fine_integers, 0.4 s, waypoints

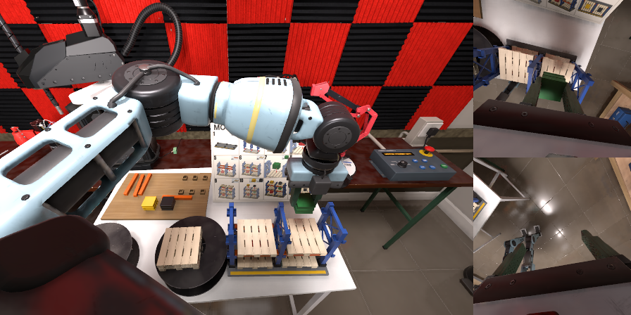R 338 -410 313, 0 -1 -100, 0 -100 1, 110. L 504 20 223, -1 1 -100, 46 -89 -1, 39. Base. Head 27 40. Camera 176 38 601, 68 35 -64, 45 -89 0
33791,-40957,31266,31350,-1,12,11000,50449,2032,22255,-30427,-7395,109,3870,0,0,0,4698,6987

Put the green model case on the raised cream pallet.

33810,-40953,31342,31415,-4,8,11000,48899,-437,16255,-30500,-7224,225,2885,-27,38,14,4644,6976
